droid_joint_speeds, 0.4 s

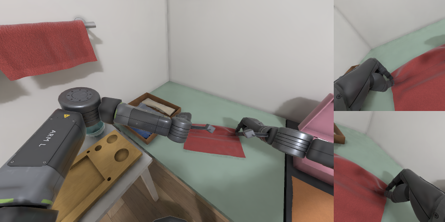R joints 104 64 -109 115 33 -42 80, 570 -241 811, 26 16 -95, 96 5 27, 0, tips 15 38 125, 16 52 126, 7 45 63, -10 43 56, -22 42 51. L joints 104 21 -108 109 33 -73 109, 560 -1 812, 26 -13 -96, -97 -5 -25, 0, tips 15 -39 125, 16 -53 126, 7 -45 63, -10 -43 56, -22 -42 51. Torso joints 175. Base. Head 12 32. Camera 170 17 1263, 73 17 -66, 20 -98 -4

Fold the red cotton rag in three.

[0.00, 0.01, 0.00, 0.01, 0.00, -0.01, 0.00, 1.00, 0.000, -0.020, 0.007, -0.003, 0.021, 0.008, 0.000, 0.000, 0.007, 0.001, -0.001, 0.006, 0.000, 0.000, 0.000, 0.00, 0.00, 0.00, 0.01, 0.00, -0.01, 0.01, 1.00, -0.002, 0.021, 0.007, -0.005, -0.020, 0.009, 0.000, 0.003, 0.005, 0.000, 0.003, 0.005, -0.001, 0.003, 0.003, 0.000, 0.000, 0.000, 0.000, 0.00, 0.00]
